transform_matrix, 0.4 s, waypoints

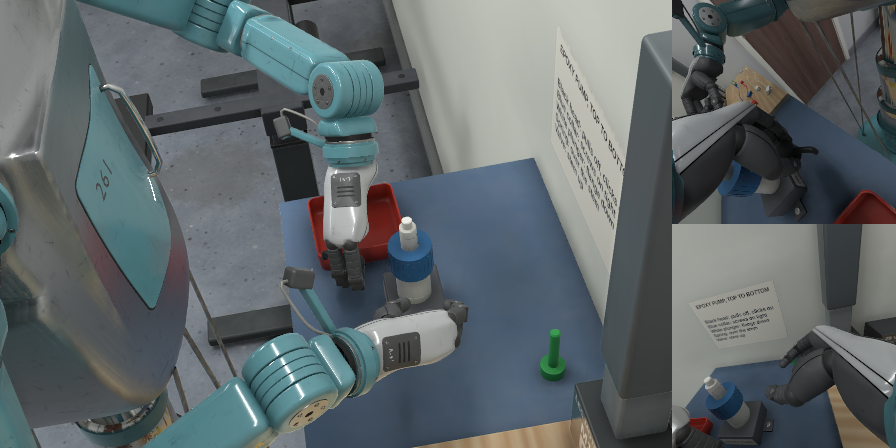R 409 -108 172, 22 79 -57, 97 -26 0, 20, tips 15 22 125, 16 71 125, 6 44 74. L 334 35 95, 0 0 -100, 16 99 0, 24, tips 16 -27 124, 21 -66 125, 4 -66 126. Camera 337 -719 955, -1 70 -72, 98 -12 -13
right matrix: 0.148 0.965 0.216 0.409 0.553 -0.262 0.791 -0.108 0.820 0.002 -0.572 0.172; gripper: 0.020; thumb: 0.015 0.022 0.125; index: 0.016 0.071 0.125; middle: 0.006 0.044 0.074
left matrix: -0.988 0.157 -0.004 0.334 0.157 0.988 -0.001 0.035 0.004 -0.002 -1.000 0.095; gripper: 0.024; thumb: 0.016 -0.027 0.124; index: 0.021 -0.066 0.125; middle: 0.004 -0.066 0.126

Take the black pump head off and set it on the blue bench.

right matrix: 0.156 0.962 0.222 0.409 0.548 -0.272 0.791 -0.108 0.821 -0.002 -0.570 0.172; thumb: 0.015 0.021 0.124; index: 0.015 0.071 0.125; middle: 0.006 0.044 0.075
left matrix: -0.910 0.416 -0.003 0.329 0.416 0.910 -0.004 0.037 0.001 -0.005 -1.000 0.037; gripper: 0.009; thumb: 0.016 -0.037 0.122; index: 0.020 -0.061 0.124; middle: 0.005 -0.061 0.124
